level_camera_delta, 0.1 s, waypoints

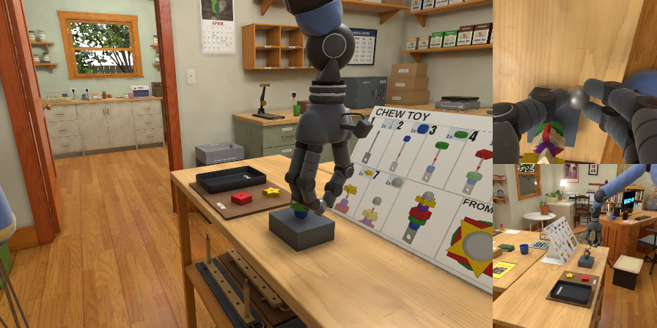R 134 226 534, -1 100 0, -85 -1 -53, 16, tips 0 -19 176, 15 19 178, -15 20 178. Base. Camera 354, -1 28 96, 100 2 0

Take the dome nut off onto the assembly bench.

R500572498500508499486t500511496i500492498m500490496 B500501500
